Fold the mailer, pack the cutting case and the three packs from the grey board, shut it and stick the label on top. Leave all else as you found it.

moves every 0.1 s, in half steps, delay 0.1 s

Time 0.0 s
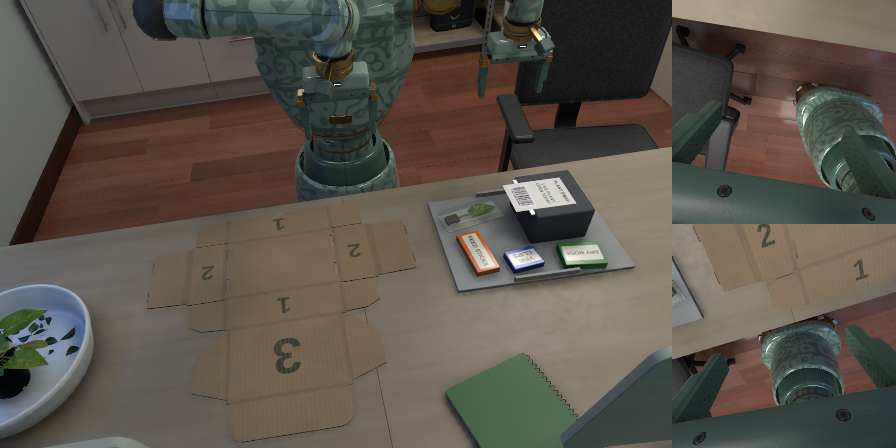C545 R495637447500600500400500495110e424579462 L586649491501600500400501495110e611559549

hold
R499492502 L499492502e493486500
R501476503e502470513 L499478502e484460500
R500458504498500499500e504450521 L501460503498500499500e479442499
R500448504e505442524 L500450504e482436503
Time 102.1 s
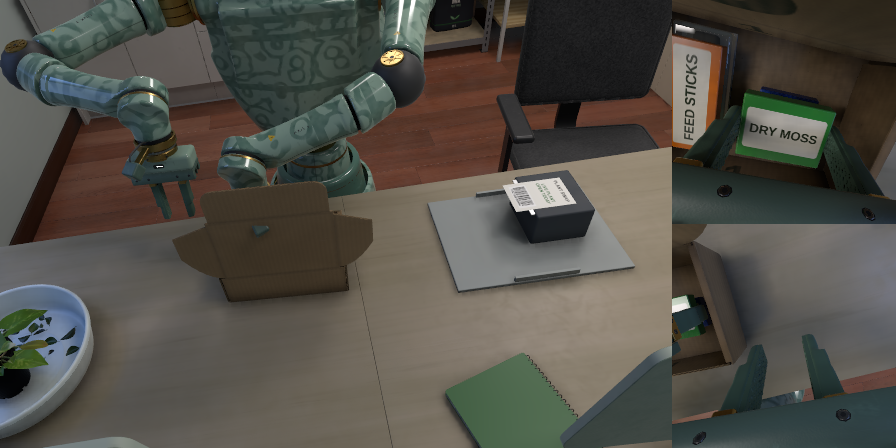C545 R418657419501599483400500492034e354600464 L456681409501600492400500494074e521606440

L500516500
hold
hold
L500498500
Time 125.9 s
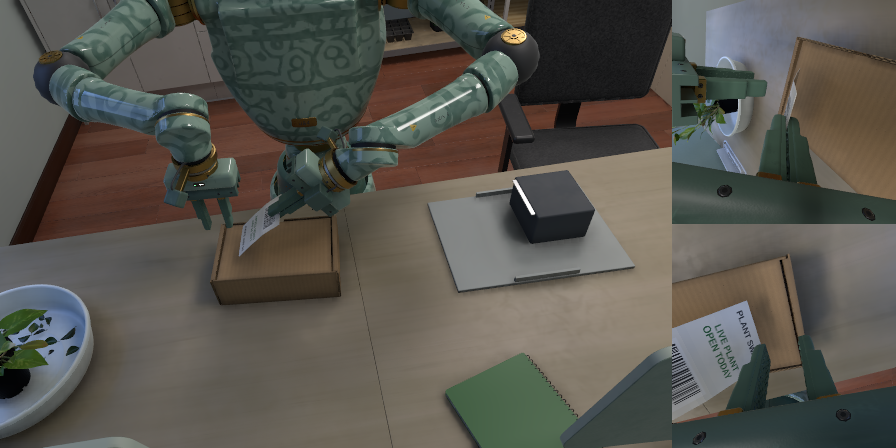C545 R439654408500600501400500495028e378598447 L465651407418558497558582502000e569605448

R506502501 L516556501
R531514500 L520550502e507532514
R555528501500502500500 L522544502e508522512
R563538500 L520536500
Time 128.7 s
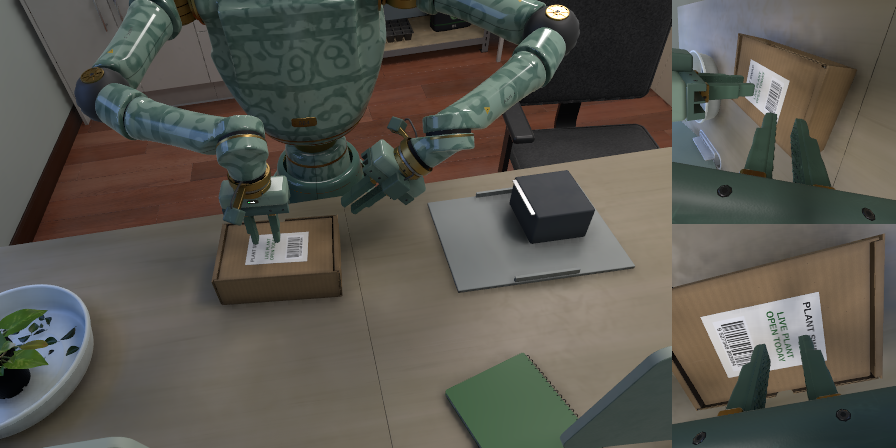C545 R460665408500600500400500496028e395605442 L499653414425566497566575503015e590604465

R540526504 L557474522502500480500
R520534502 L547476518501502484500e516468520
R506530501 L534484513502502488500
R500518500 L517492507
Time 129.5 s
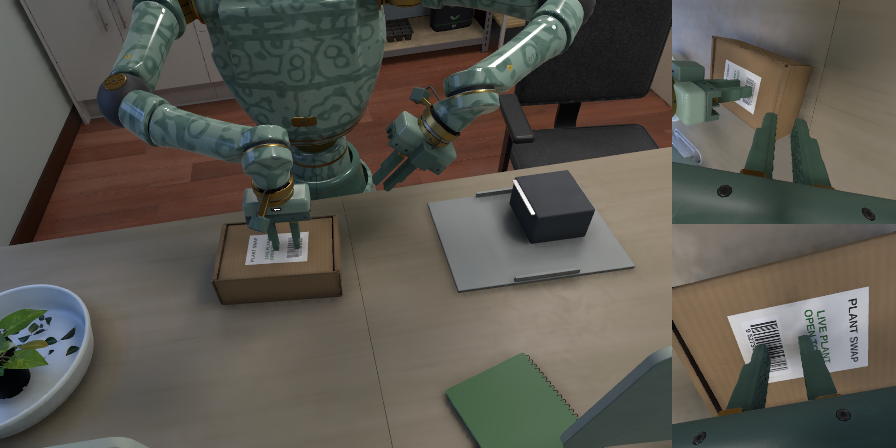C545 R468671408500600500400500496028e403608441 L512647419436577497576564503015e597595473

R475436505
R451422511
R430428514
R413438515
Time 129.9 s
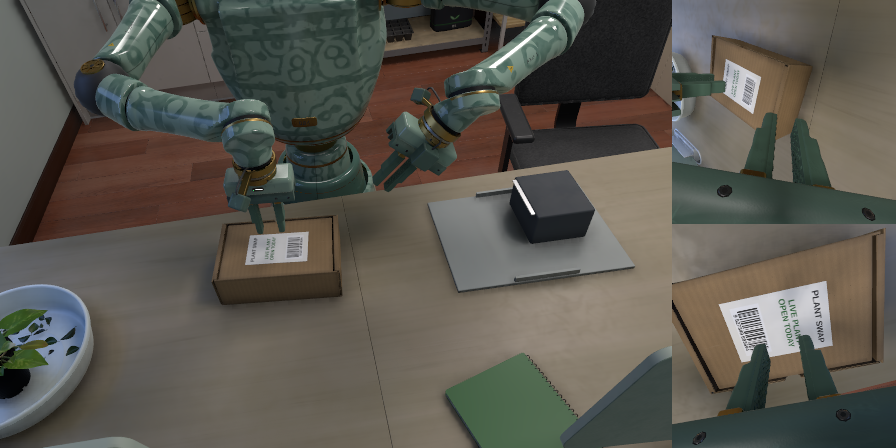C545 R460658409500600500400500496028e397601441 L512647419436576497576564503015e597595473

R405448516e411474527
R400456519
R396464518
R398472518
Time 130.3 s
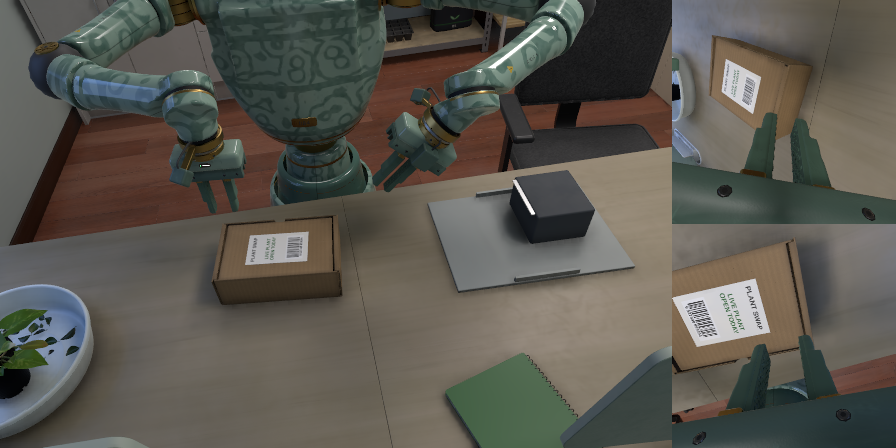C545 R440648413500600500400500496028e378595447 L512647419436576497576564503015e597595473

R405478518
R413482515
R436488512
R470494506
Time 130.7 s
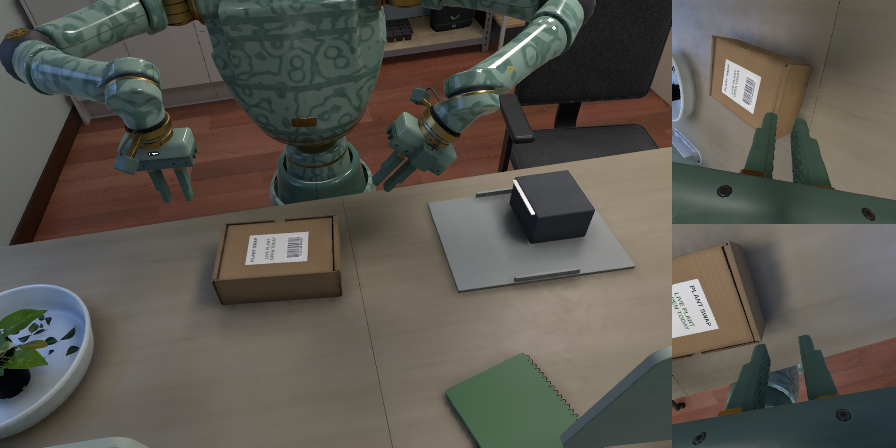C545 R421643416500600500400500496028e362592456 L512647419436576497576564503015e597595473

hold
hold
hold
hold
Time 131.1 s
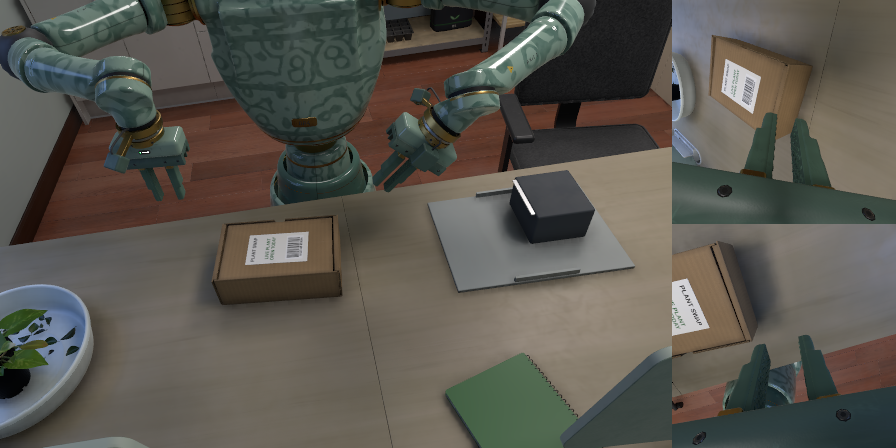C545 R419643416500600500400500496028e360591458 L512647419436576497576564503015e597595473

hold
hold
hold
hold
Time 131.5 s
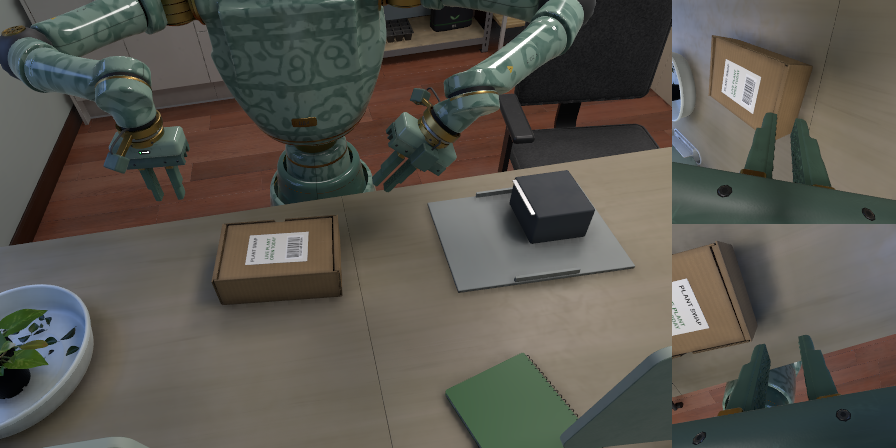C545 R419643416500600500400500496028e360591458 L512647419436577497576564503015e597595473

hold
hold
hold
hold
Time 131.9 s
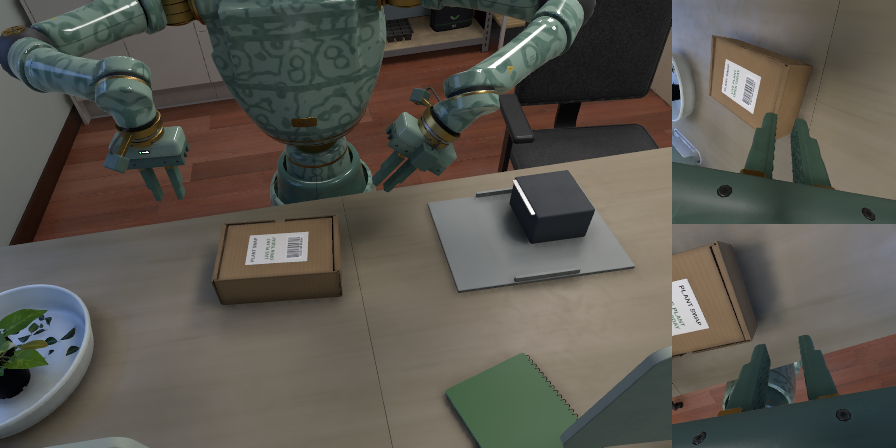C545 R419643416500600500400500496028e360591458 L512647419436577497576564503015e597595473

done
